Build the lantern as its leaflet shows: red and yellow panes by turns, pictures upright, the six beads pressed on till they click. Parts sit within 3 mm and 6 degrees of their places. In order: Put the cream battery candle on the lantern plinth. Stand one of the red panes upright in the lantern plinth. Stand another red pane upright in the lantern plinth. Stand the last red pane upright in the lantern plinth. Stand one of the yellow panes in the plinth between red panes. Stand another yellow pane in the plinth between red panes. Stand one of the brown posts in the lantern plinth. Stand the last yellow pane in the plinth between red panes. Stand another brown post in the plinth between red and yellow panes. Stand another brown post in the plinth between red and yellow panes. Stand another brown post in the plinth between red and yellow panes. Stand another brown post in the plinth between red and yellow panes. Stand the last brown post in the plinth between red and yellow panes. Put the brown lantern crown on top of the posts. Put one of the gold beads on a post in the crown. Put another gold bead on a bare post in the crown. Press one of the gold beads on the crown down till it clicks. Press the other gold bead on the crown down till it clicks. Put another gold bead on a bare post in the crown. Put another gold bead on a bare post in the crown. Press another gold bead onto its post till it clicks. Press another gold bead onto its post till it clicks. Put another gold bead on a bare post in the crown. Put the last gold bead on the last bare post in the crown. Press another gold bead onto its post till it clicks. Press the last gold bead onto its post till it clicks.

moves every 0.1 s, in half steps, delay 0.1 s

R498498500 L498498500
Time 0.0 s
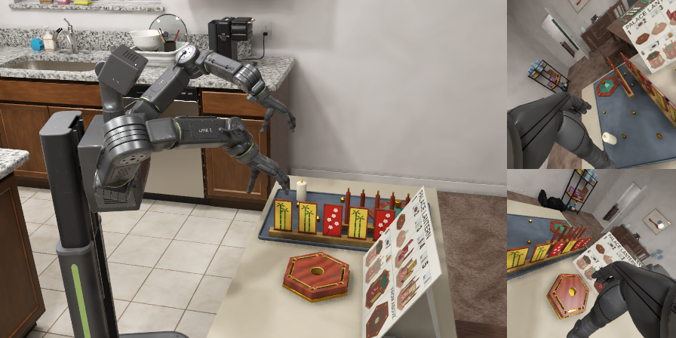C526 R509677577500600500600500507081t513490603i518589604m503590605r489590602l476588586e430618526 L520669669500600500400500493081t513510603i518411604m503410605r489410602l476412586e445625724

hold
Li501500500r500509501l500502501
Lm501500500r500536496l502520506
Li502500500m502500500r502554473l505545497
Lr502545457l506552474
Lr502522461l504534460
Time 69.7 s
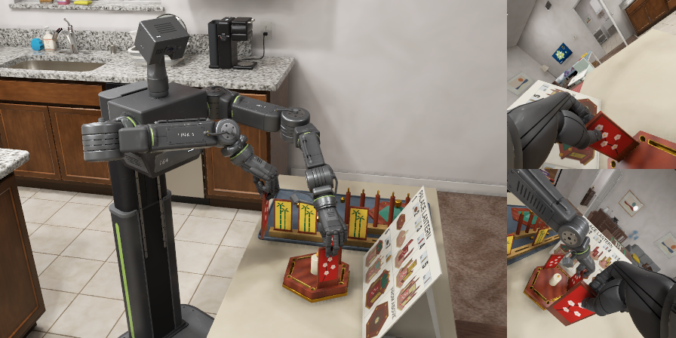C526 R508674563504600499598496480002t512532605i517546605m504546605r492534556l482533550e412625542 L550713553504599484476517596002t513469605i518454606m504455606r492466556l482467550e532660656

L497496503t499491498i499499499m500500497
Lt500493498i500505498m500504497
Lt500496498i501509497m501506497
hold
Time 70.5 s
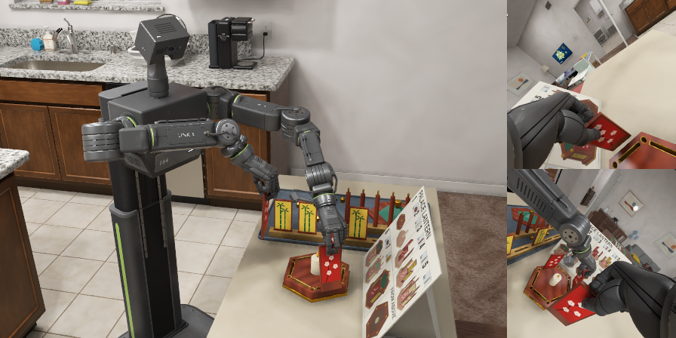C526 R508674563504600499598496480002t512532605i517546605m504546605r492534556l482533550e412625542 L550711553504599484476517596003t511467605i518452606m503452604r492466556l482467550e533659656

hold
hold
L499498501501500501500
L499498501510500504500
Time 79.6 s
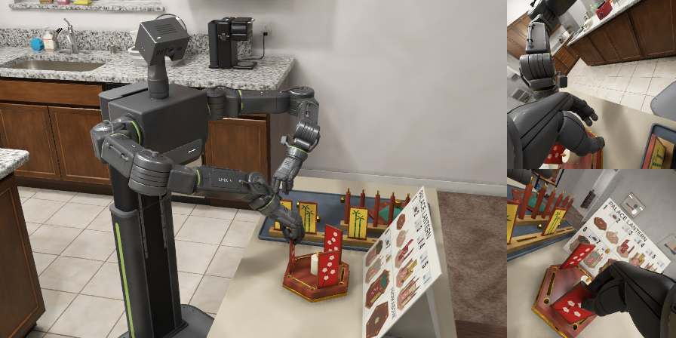C526 R527716575508600499598492481005t512530605i517548605m504547605r492534556l482533550e436648547 L521701614500600500566500575026t512480604i520441606m505441605r492466556l482467550e540656704

R494456500501498499500i499503500m500503500e497468500
R486438501500492500500t500492499i500509500m500508500
R475432501500482500500t500490500i502510500m501510500
R459448501500470503500t501492500 L496500502
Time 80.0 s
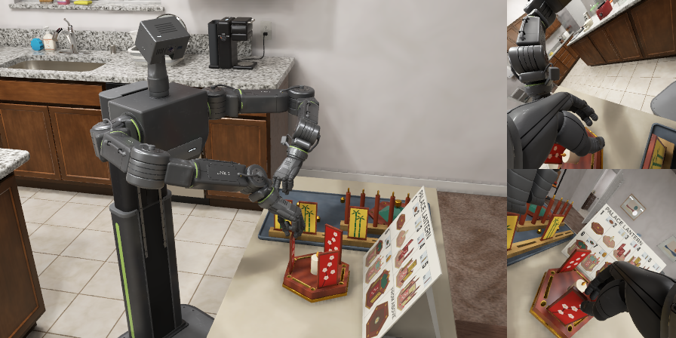C526 R526709575509600499598491484014t512526604i517553605m504552605r492534556l482533550e435644547 L521701614500600500566500575026t512480604i520441606m505441605r492466556l482467550e540656704

R448468501499460504500i502504500m501504500
R439486502499454504500i501501500m501502500
R436492502499452504500i501500500
R436494502499452504500
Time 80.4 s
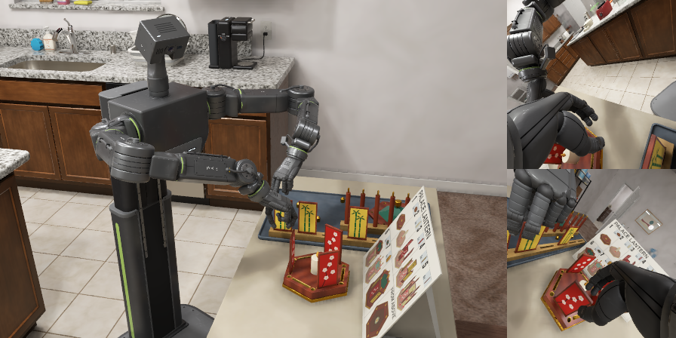C526 R516704576507600500599493510026t513520604i519559605m505559605r492534556l482533550e425638542 L521701614500600500566500575026t512480604i520441606m505441605r492466556l482467550e540656704

R438492503499452504500
R438494503499452504500
R437494505499452504500
R435494504499452504500
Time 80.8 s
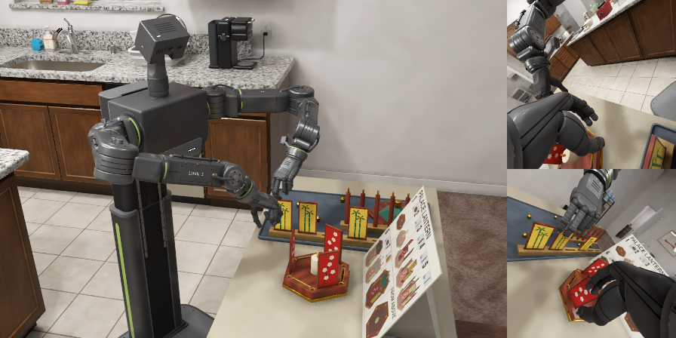C526 R507703576505600500594496534027t513520604i520558605m505559605r492534556l482533550e418637540 L521701614500600500566500575026t512480604i520441606m505441605r492466556l482467550e540656704

R435494504499450504500
R436494502499450504500
R438494503500452506500e464524489
R442494505502456504500e471518493
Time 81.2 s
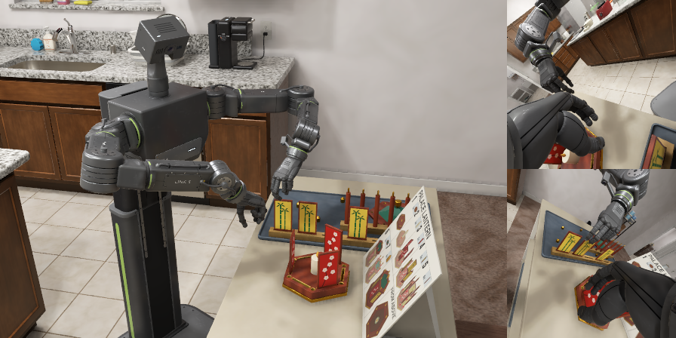C526 R496702576503600500580498559027t513520604i520558605m505559605r492534556l482533550e410641537 L521701614500600500566500575026t512480604i520441606m505441605r492466556l482467550e540656704

R451494504500462503500
R465498503500474503500
hold
R493500502
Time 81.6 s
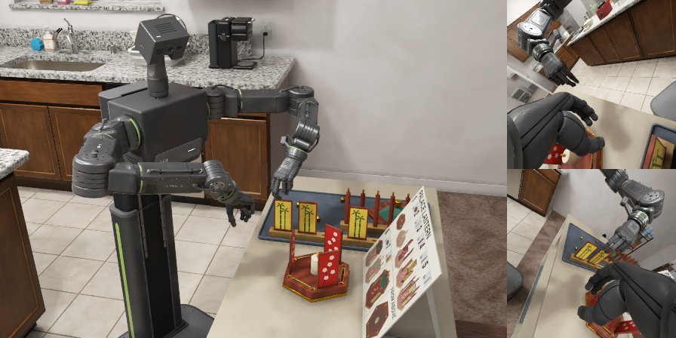C526 R489701577501600501567499574027t513520604i520558605m505559605r492534556l482533550e405643536 L521701614500600500566500575026t512480604i520441606m505441605r492466556l482467550e540656704

hold
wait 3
R499500501
hold
hold
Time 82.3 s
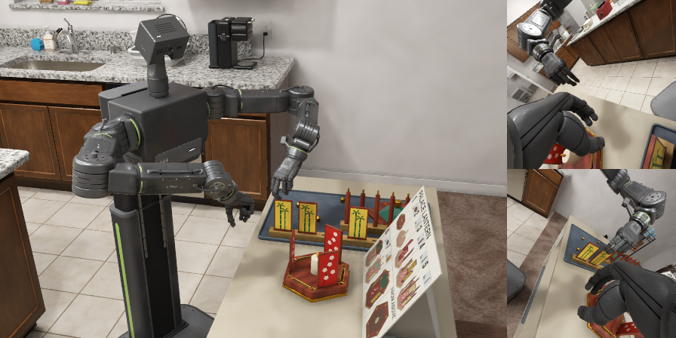C526 R488701577500600501566499575027t513520604i520558605m505559605r492534556l482533550e405644536 L521701614500600500566500575026t512480604i520441606m505441605r492466556l482467550e540656704

B501499504
B504497514
B508494528
B513491543
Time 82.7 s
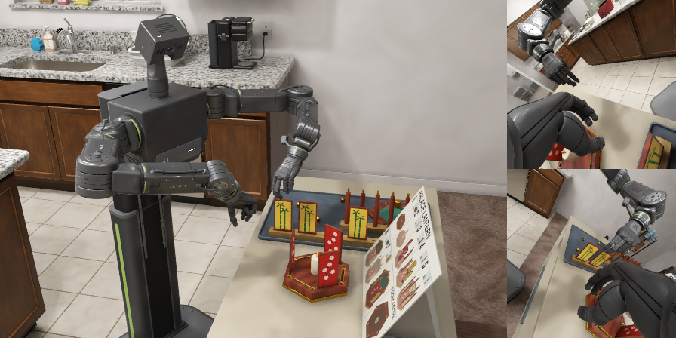C526 R491701578500600501564499577027t513520604i520558605m505559605r492534556l482533550e407644535 L523700616500600500564500577026t512480604i520441606m505441605r492466556l482467550e540656705

B516488556
B519487565
B521486571
B522485573
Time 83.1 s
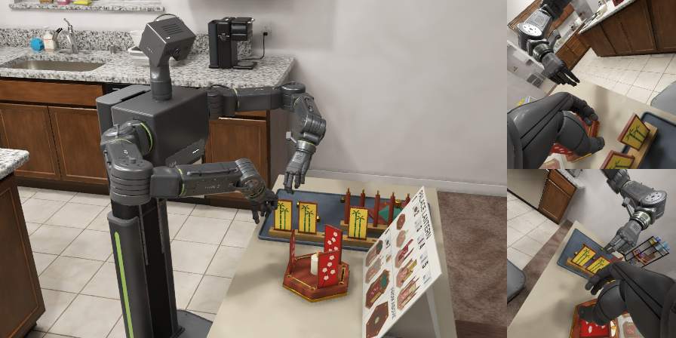C526 R507701583500600501550499587027t513520604i520558605m505559605r492534556l482533550e429644528 L532701626500600501550500587026t512480604i520441606m505441605r492466556l482467550e534656716

B522485573
B520486568
B518488561
B514490550
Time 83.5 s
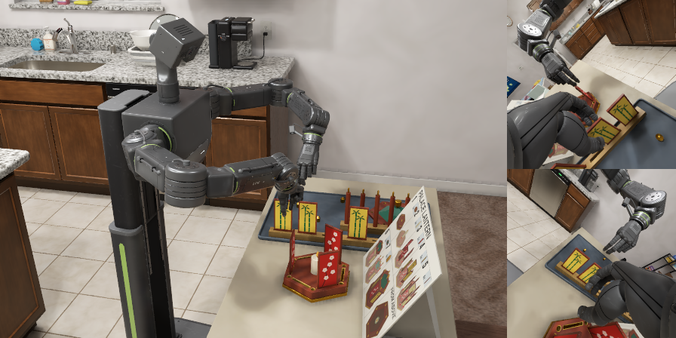C526 R525701593500600501531499595027t513520604i520558605m505559605r492534556l482533550e461644523 L540701640500600500531500595026t512480604i520441606m505441605r492466556l482467550e523656729

B511492537
B506495521
hold
hold
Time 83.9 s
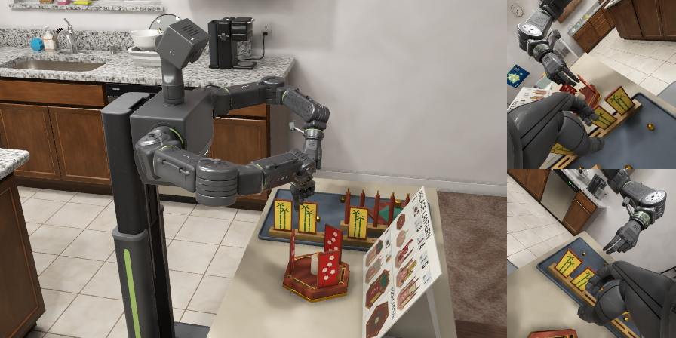C526 R532701599500600501522499598027t513520604i520558605m505559605r492534556l482533550e478644523 L543701647500600500522500598026t512480604i520441606m505441605r492466556l482467550e516656735

hold
hold
hold
L513502489498500501500
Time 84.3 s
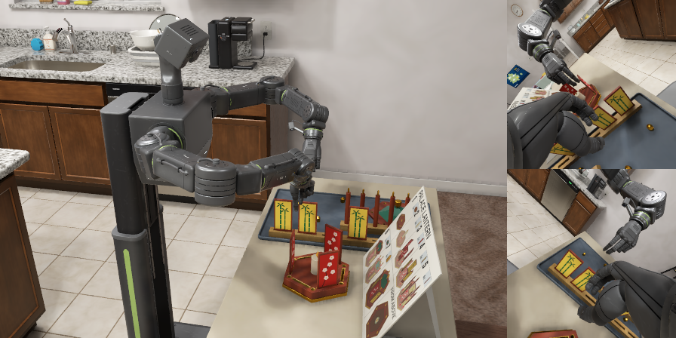C526 R532701599500600501522499598027t513520604i520558605m505559605r492534556l482533550e478644523 L542701647500600500522500598026t512480604i520441606m505441605r492466556l482467550e516656735

L528504477496500501500
L551508458492500501500
L571514443490500501500
L586518431488500502500
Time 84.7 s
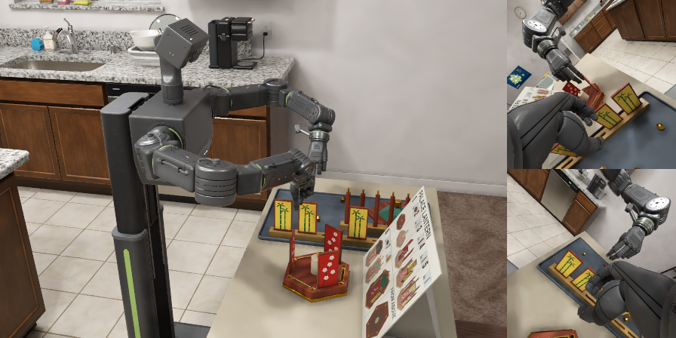C526 R532701599500600501522499597027t513520604i520558605m505559605r492534556l482533550e478644523 L550702641498600497522504597026t512480604i520441606m505441605r492466556l482467550e521658729

L593518427485502501500e546524407
L594518424485500501500
L594518424485500501500
L593518427485500501500
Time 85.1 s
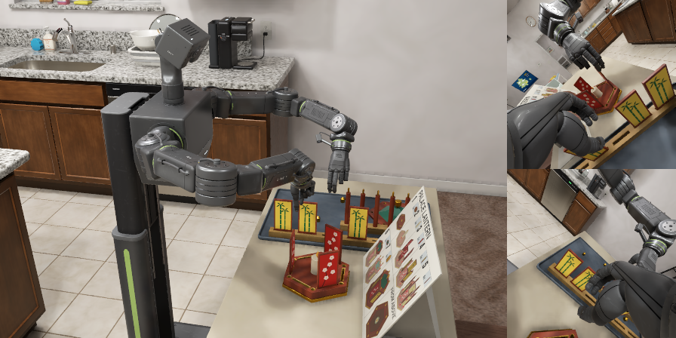C526 R532701599500600501522499597027t513520604i520558605m505559605r492534556l482533550e478644523 L567705628496599489523512597026t512480604i520441606m505441605r492466556l482467550e528662712

L588516431487500500500
L571514443489500500500
L549510459493500498500
L526504478
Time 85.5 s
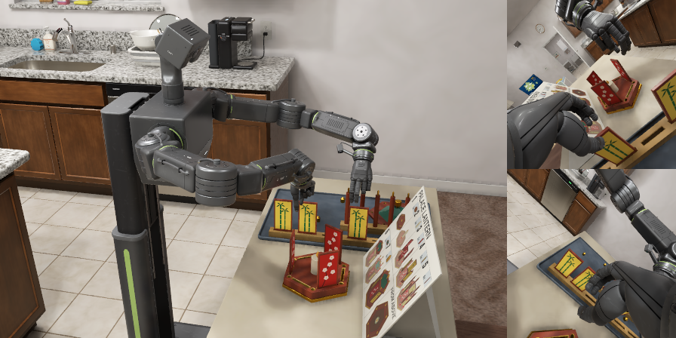C526 R532701598500600501522499597027t513520604i520558605m505559605r492534556l482533550e478644523 L579708618494598483523518596026t512480604i520441606m505441605r492466556l482467550e531665696

hold
L502498499
hold
hold
